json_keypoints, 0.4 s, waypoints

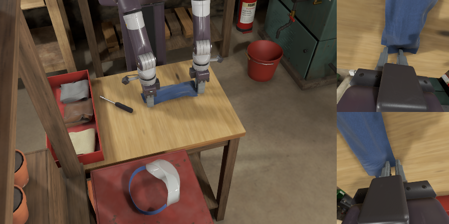R 527 -88 815, 0 0 -100, 100 1 0, 17. L 497 142 814, 0 0 -100, -100 0 0, 28. Base. Camera 1555 -219 1874, -66 14 -74, 23 97 -3
{"right": {"points": [527.2, -87.7, 935.0, 508.5, -87.9, 815.0, 545.0, -87.6, 814.9]}, "left": {"points": [496.9, 141.8, 934.4, 472.6, 141.8, 814.4, 520.6, 141.7, 814.3]}, "base": [0.0, 0.0, 0.000]}

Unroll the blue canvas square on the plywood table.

{"right": {"points": [527.0, -88.0, 932.5, 508.4, -88.3, 812.6, 544.9, -88.0, 812.5]}, "left": {"points": [496.8, 141.4, 931.0, 472.5, 141.4, 811.1, 520.5, 141.3, 811.0]}}
